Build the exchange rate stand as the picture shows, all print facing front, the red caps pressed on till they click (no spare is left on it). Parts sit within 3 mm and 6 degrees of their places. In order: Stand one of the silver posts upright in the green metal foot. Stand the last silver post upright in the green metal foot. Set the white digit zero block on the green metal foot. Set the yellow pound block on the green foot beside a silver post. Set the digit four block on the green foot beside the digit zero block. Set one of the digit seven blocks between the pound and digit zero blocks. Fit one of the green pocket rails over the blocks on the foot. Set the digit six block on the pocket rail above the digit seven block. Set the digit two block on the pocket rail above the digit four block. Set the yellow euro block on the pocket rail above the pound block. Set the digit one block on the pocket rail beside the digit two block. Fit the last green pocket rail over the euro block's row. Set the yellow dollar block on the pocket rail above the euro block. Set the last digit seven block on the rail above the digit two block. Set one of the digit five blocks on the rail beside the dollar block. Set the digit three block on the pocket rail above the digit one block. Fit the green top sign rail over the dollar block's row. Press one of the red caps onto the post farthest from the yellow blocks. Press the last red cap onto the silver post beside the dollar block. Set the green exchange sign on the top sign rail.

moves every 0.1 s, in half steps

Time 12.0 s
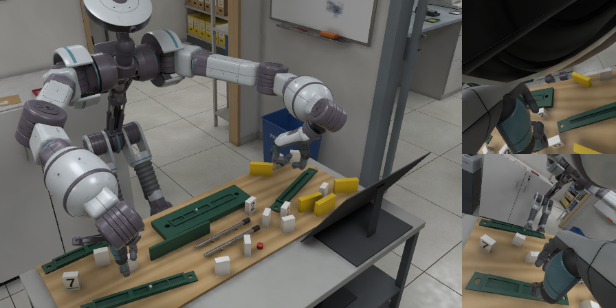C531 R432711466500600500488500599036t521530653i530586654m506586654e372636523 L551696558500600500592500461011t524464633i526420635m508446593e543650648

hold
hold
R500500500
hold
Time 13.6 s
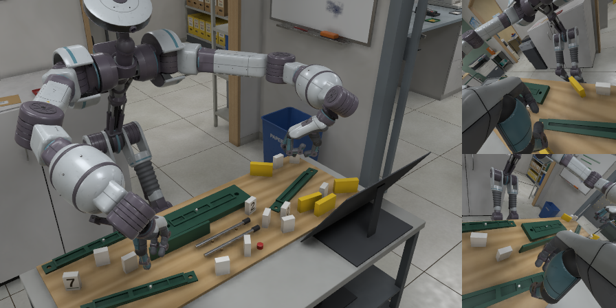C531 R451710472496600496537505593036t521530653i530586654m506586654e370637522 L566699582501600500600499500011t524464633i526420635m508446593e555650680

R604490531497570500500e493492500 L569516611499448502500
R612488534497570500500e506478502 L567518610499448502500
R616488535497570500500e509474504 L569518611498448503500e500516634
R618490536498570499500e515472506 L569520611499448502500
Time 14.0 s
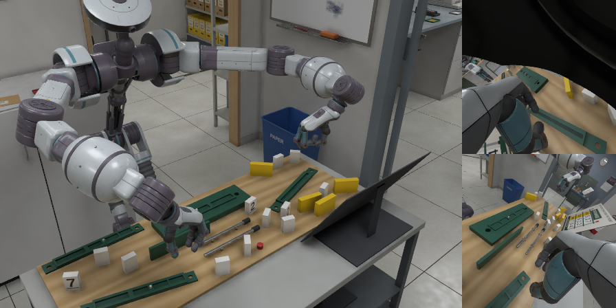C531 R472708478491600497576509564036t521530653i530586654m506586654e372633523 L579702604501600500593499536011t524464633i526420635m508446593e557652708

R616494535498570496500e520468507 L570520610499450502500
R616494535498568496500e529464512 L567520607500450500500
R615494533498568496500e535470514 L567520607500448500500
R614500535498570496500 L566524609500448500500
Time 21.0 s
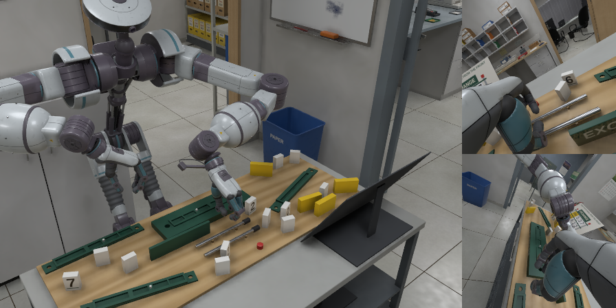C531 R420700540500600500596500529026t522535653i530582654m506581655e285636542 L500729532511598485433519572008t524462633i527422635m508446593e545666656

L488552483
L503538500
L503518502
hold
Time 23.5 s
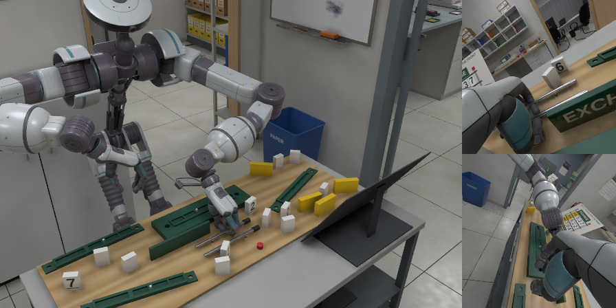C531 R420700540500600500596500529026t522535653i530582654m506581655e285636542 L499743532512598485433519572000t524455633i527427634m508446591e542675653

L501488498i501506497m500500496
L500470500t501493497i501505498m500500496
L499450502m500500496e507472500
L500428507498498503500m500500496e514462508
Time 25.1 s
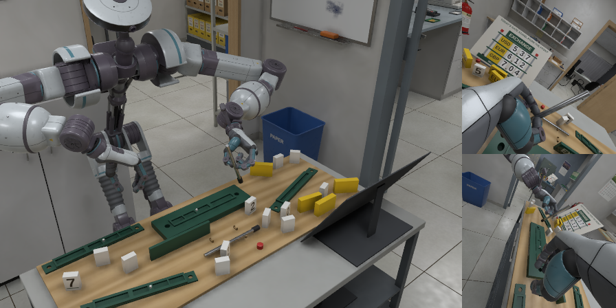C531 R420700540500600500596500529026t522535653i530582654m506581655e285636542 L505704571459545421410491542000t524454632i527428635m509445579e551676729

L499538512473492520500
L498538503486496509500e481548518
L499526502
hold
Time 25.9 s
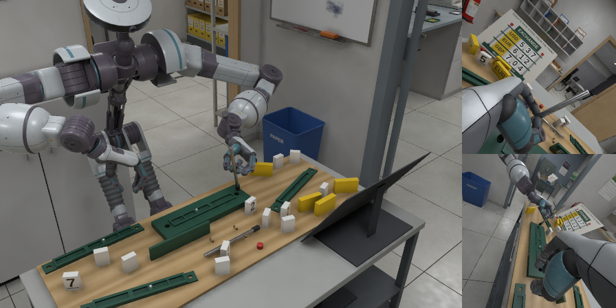C531 R420700540500600500596500529026t522535653i530582654m506581655e285636542 L505710573459531414409487539000t524454632i527428635m509445579e547685734

hold
hold
hold
L494508498501500498500
L491518496502500497500
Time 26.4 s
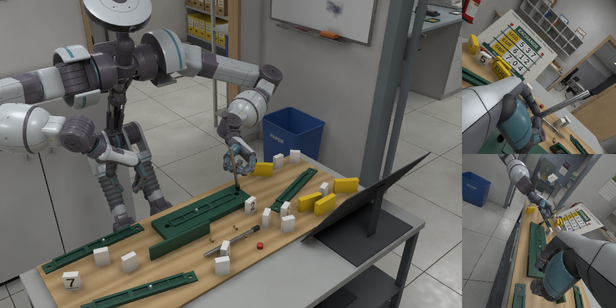C531 R420700540500600500596500529026t522535653i530582654m506581655e285636542 L505710573459531414409487539000t524454632i527428635m509445579e547685734

L492522497
L498518499
L500514500
L498510499
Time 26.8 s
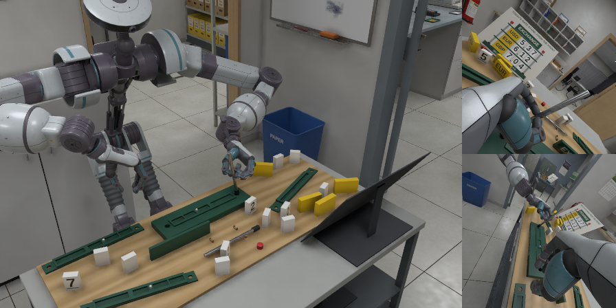C531 R420700540500600500596500529026t522535653i530582654m506581655e285636542 L504714572459533415409488539000t524454632i527428635m509445579e546688733

L498506496
L498504496
L500502497499500502500
L500500500494500505500e491518508
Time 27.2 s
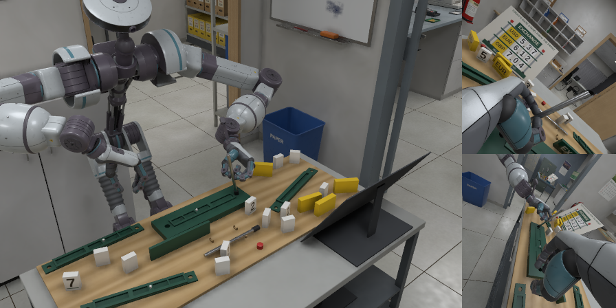C531 R420700540500600500596500529026t522535653i530582654m506581655e285636542 L504715572459532415409488539000t524454632i527428635m509445579e546689732

L502500507487500508500e479534524
L505502514481498508500e471544536
L508498519478498509500e463550542
L508500519478500509500e458556543
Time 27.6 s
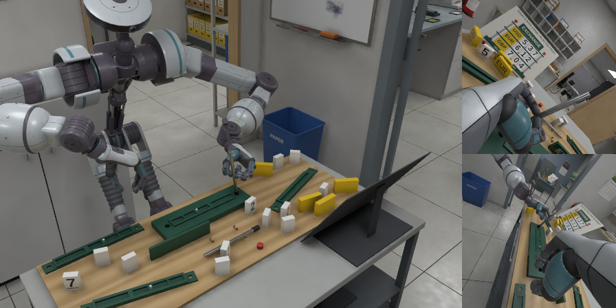C531 R420700540500600500596500529026t522535653i530582654m506581655e285636542 L505715574458520412409488540000t524454632i527428635m509445579e541696738

L507502518480500510500e450562543
L507502518480500510500e444564541
L508504516481498508500e446560535
L506506515485498506500e454550528
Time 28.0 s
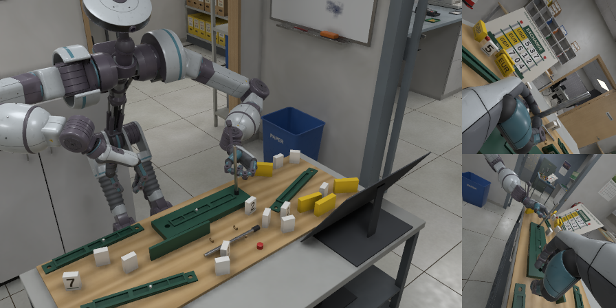C531 R420700540500600500596500529026t522535653i530582654m506581655e285636542 L506714577457508410410487542000t524454632i527428635m509445579e531708747

L504506508e467538518
L500506503496500502500e478526509
Le488516503
hold
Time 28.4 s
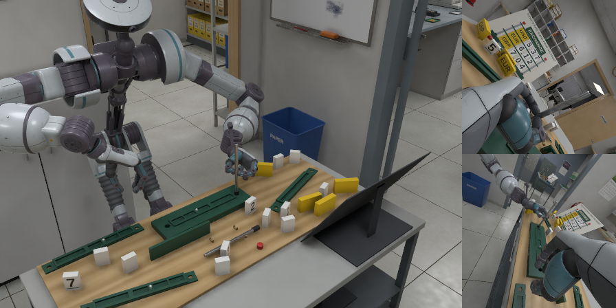C531 R420700540500600500596500529026t522535653i530582654m506581655e285636542 L507715578457502410410487542000t524454632i527428635m509445579e527713749

hold
hold
Rt499494501i499507502m500496497
Rt499480503i497523504m501481482
Rt500464502i494537501m502474462
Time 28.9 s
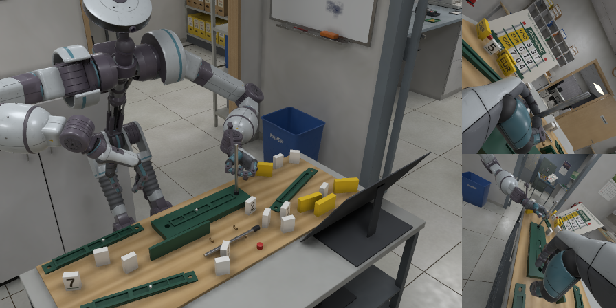C531 R420700540500600500596500529035t521528654i529591657m506574649e285636542 L507715578457502410410487542000t524454632i527428635m509445579e526713749

Rt501462498i493536496m502479448
Rt501471496i495524495m502491463
hold
Rm500500494
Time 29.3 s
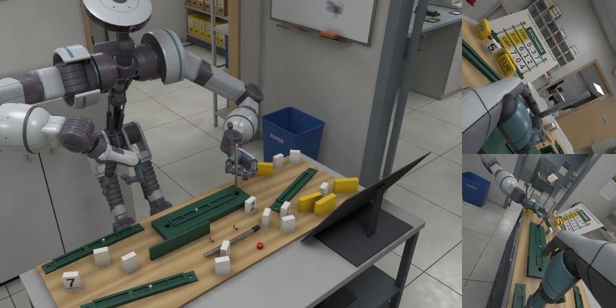C531 R420700540500600500596500529082t522488652i522628653m509553598e285636542 L507715578457502410410487542000t524454632i527428635m509445579e526713749

Rm500501495
R503500500500498500500t500502501i500492502 L500502500
R515504496500490500500t500506502i500489502m500501498 L500510500
R528508493500482500500t500509501i500487501 L500520500t502495498i501505498e482520504
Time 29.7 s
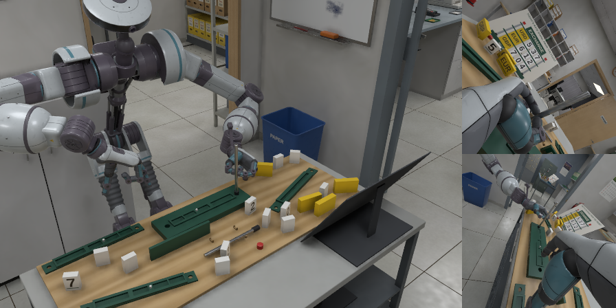C531 R421700539500600500595500532079t522488653i522622655m509554593e286636541 L507716578457502410410487542000t524454632i527428635m509445579e526714749

R543512489502474501500t500511501i500489500 L503518500t500498499i500502499e482520504
R551512488499470502500t499511500i499490500 Lt500501500i500499500
R562516487499464502500t499510500i499490500
R569516484499460502500t500510500i500489494 L500502500t500501500i500499500
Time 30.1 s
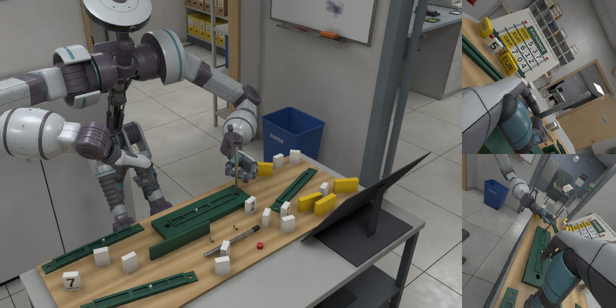C531 R430703537499600500586501551058t521503654i521608655m508554593e300634533 L507718578457502410410487542000t524455633i527427635m509445579e524716750

R573520482500456500500t500509499i501489488e611496455 Li500499500
R575520483500454500500t501509495i503490483 L500500503t500503500i500497500
R578522483498452499500t501509489i503492486 L508492519503502500500t500507500i499494500m500501504e504484521
R574524485497454500500t502510484i502492492e618514469 L516488535507506498500t500506500i499496500m500500507e514464538
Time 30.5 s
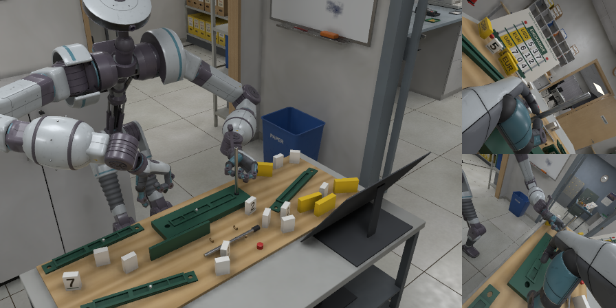C531 R446707533499600500566501576038t522515649i524592637m508554593e323635525 L507718579457502410410487542003t524458633i527423635m509445580e523715751

R565518486497462500500t502508485i502491498e603508479 L518482536513512492500m500500507e542422534
R554510488497468500500t501508490i501490500e585502486 L515478524521520486500m500500508e567382517
R544516491499472502500t500509496i500495501e574510491 L510484517528524483500m500500507e576364502
R541514488500474500500t500510499i500495500e568508493 L506484512526524485500e565370496
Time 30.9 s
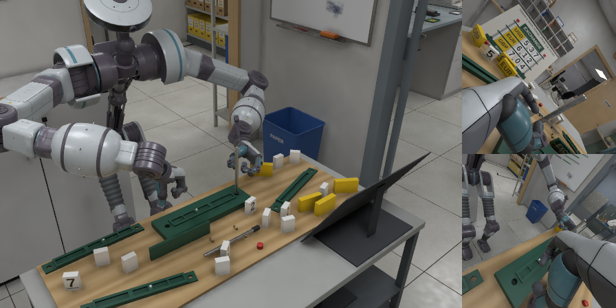C531 R457710531499600498545502589021t524526634i526582635m508554593e342637521 L510715585448517416415488551008t524462633i526421635m509446590e534696755

R537512490500478500500 L504488511524522485500e552388494
R533510492498480499500t500506500 L504490511522520484500m500500501e539406492
R532510494497480500500t500498500 L504490511519520484500e532416491
R533508492497480500500t501502498i501493498m500500498 L502486511519520484500e526424492
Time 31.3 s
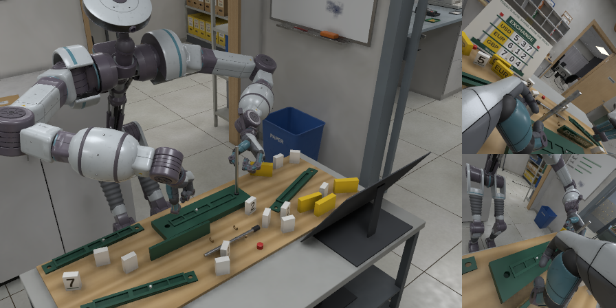C531 R464712529500600498531502595012t524534634i526579635m508554593e353639521 L510713587440534428421488561008t524462633i526421635m509446593e542677754

R539514492499476502500t500500499i500499500m500500499 L499486514522522481500e520434493
R543516490498474499500t500504500m500500501 L495484516522524477500e515444496
R547516490498472499500t500501500i500501500m500500501 L491480518524526475500e511458496
R557516487498466499500t500508498i501493497m500500498 L478474526526532469500e509466492
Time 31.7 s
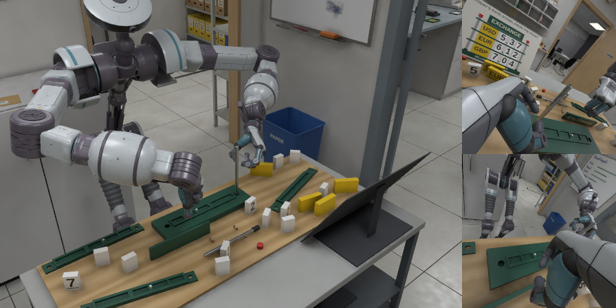C531 R473715527501600498513502599010t524536633i526577635m508554593e367641522 L509711591436553444430490570008t524462633i526421635m509446593e545666753

R568522486497458500500t500501500i500501500m500501500 L461468538529538462500e509470492
R575526483497454500500t500500501m500500501 L444464545528544456500e509482484
R578528483497454500500t500499501 L426468542528546453500e515498466
R576526482496454499500 L418480529523546452500e521512441
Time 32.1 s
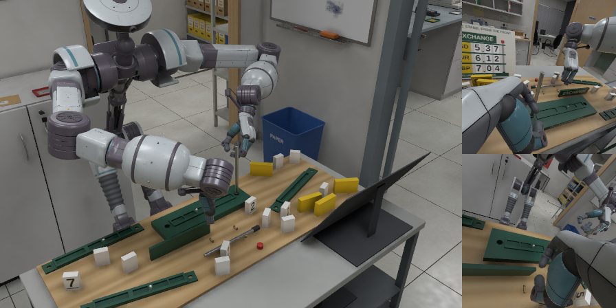C531 R485719524502600499487502599008t524538633i526578635m509555593e391646527 L501706599442575469446493584008t524462633i526421635m509446593e547662750

R573528482496454499500 L419492512519546452500e527522413
R568532483496458499500 L425504494514548451500e530532393
R561532485497464500500 L433510483511548448500e528534376
R548534489497472500500 L444516475505546449500e521532378
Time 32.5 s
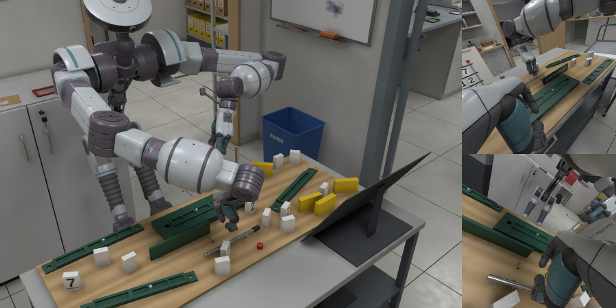C531 R501726521503600499455502589007t524539633i526578635m509554593e416651539 L485706602470595496478497597008t524462633i526421635m509446593e552667730

R533534492496480499500 L448520473501544451500e513528385
R519534494496488499500 L458518479499536462500
R508534496496494499500 L469512484497526470500
R503528500 L484508491498514483500
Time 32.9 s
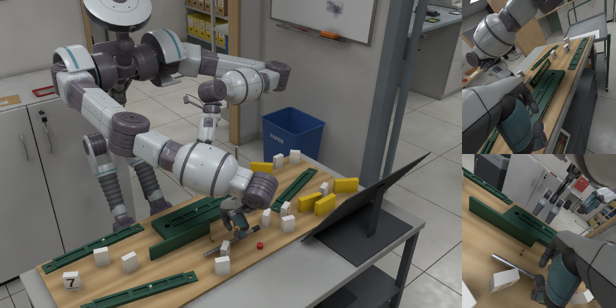C531 R505732519503600499446502584007t524539633i526578635m509554593e426656546 L478710598495600501501499600008t524462633i526421635m509446593e554672712

R503514500
R500506500
hold
hold
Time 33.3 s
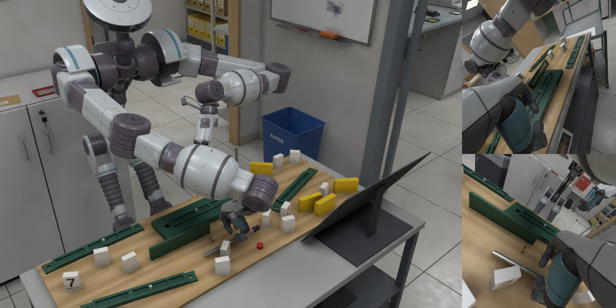C531 R506735520503600498446504584007t524539633i526578635m509554593e426657546 L477710597500600500505500600008t524462633i526421635m509446593e554672710

hold
R497516500
R493532502500504503500
R493540502
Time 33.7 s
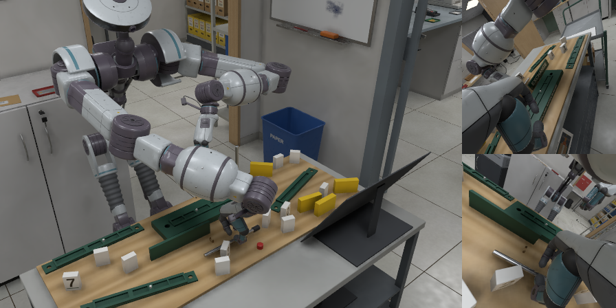C531 R505737520503600498446504584007t524539633i526578635m509554593e426659547 L477710597500600500505500600008t524462633i526421635m509446593e554672710

R499532502500502500500t500503500i500499500
R500522500t500506500i501496500
R500514500
Rt500500501i500496500
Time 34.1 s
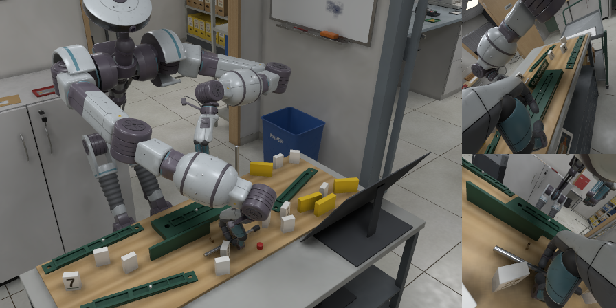C531 R504743520503600498447503585003t524542633i527576635m509554593e426662547 L477710597500600500505500600008t524462633i526421635m509446593e554672710

Rt500497500i500496501
Ri500496501
Ri500496501
Ri500495500
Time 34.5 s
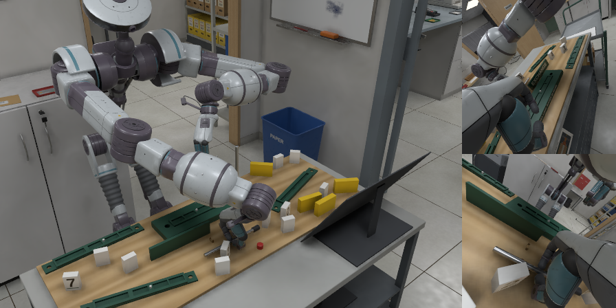C531 R504743520502600498447503585003t524540633i527572635m509554593e426662547 L477710597500600500505500600008t524462633i526421635m509446593e554672710

Ri501495500
R501502498i501495500
Rt500503499i500499499m500500499
R501498496t500507498i500497498m500500496
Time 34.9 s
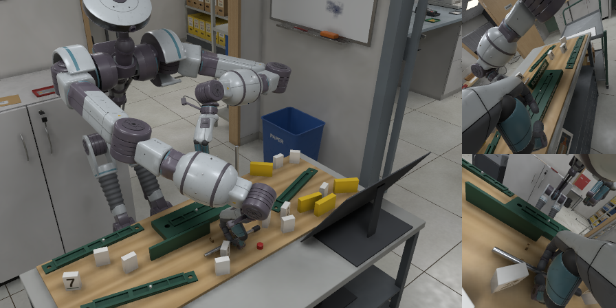C531 R504742520502600498447503585002t524539633i528569636m509554593e426662547 L477710597500600500505500600008t524462633i526421635m509446593e554673710

R501492496t501510497i501494496
R501472498m500500496e496478492 L500500500
R500452500500502500500t501508497i502491496m500500496e491466488
R498436506496514505500m500500496e485460484
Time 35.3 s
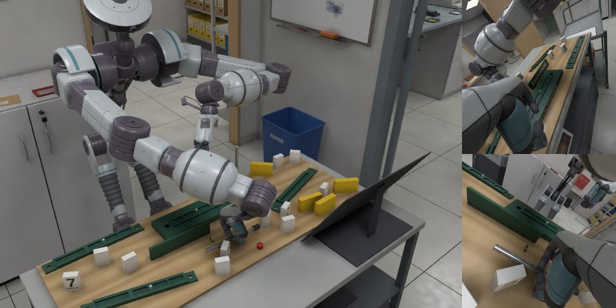C531 R505738520503600498448503585000t524543633i527569635m509554588e425658546 L477710597500600500505500600008t524462633i526421635m509446593e554673710

R497434510496528509500m500500496e480462483
R494448515494546515500m500500496e478472479
R494466515493558522500e478484486
R494480518495564526500m500500496e483492490
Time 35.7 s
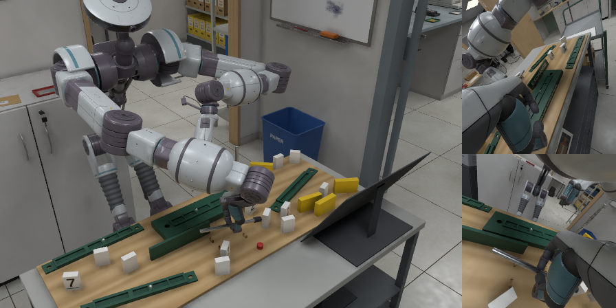C531 R503727522491599493474504596000t524543633i528569636m509555583e421652542 L477710597500600500505500600008t524462633i526421635m509446593e554673710

R494486518498566526500e481496488
R492486514499568524500e472498481
R490486513502568524500m500501498e468498479
R488488513508566523500e462500477
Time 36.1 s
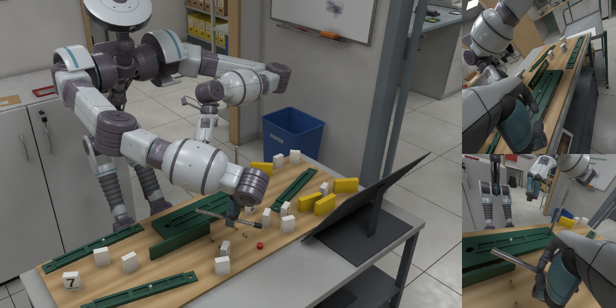C531 R502724525474596499513505599000t524543633i528569636m509555580e417651539 L477710597500600500505500600008t524462633i526421635m509446593e554673710

R487486510510566523500
R487484510512566521500
R484486508514568521500
R481484508516568519500
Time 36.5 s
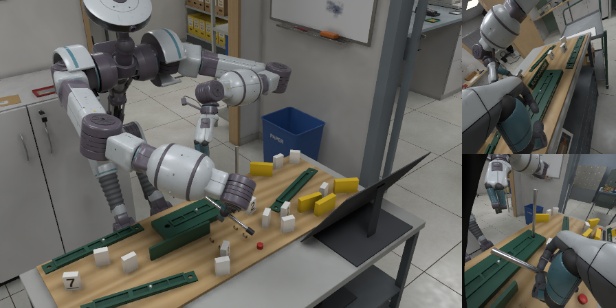C531 R499721529462590520555505583000t524543633i528569636m509556579e406651533 L477710597500600500505500600008t524462633i526421635m509446593e554672710

R477482508520568517500
R472478507522566514500e390516457
R468478506523566512500e372530461
R464476505524568511500
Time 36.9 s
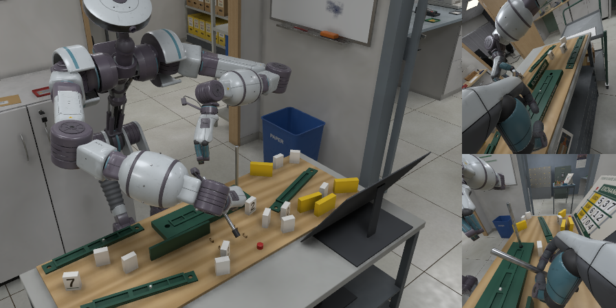C531 R494717532467581548586506550000t524543633i528569636m509556579e385654525 L477710597500600500505500600008t524462633i526421635m509446593e554673710

R459470504525568506500
R449466505528568503500
R438464506529566502500e330516490
R420458507532566501500e316514502
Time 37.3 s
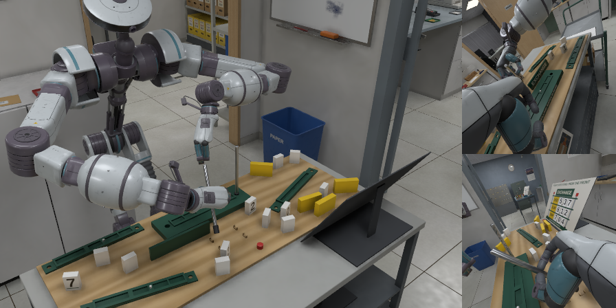C531 R486709534495568573600506502000t524543633i528569636m509556579e355656521 L477710597500600500505500600008t524462633i526421635m509446593e554673710

R404456508533564500500e309504515
R390466513536560495500t503508497e304502531
R387480521539556492500
R394494528540556490500
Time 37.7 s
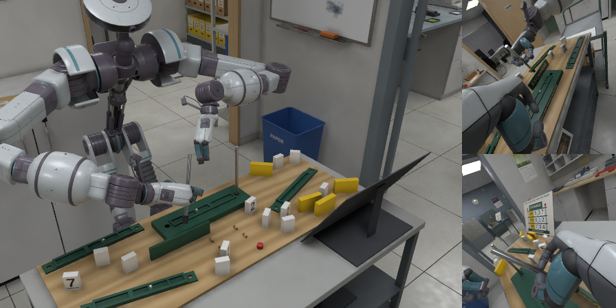C531 R467701537529549582592509462000t524542633i528569636m509556579e317657526 L477710597500600500505500600008t524462633i526421635m509446593e554672710

R410510530538552489500
R440526523527536490500
R470538513515520494500e453540530
R492532504e485536514
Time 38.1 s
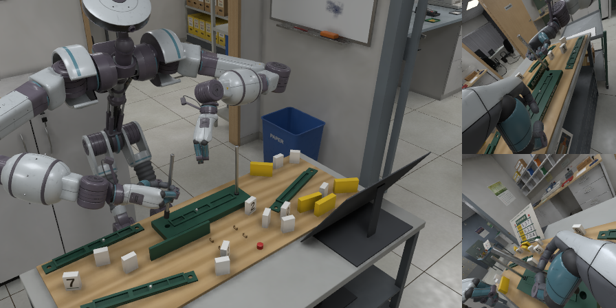C531 R455704542554531578579512440000t525542633i528569636m509556579e296662536 L477710598500600500505500600008t524462633i526421635m509446593e554673710

R500520500e495524506
hold
hold
hold
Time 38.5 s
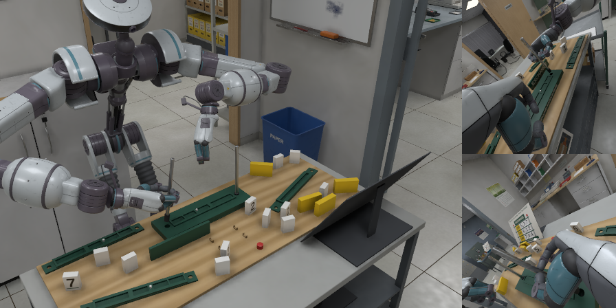C531 R455707542555530578579513440000t525542633i528569636m509556579e295665537 L477710597500600500505500600008t524462633i526421635m509446593e554673710

hold
hold
hold
hold
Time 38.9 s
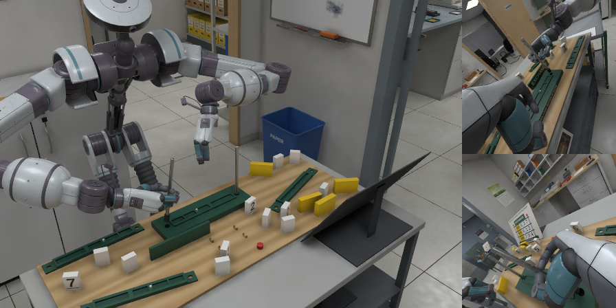C531 R455707542554530578579513440000t525542633i528569636m509556579e295665537 L477710597500600500505500600008t524462633i526421635m509446593e554673710

R504510501492500504500e504500498
R507518500487500508500e508500496
R506522502e508502496
R503520502e504504498
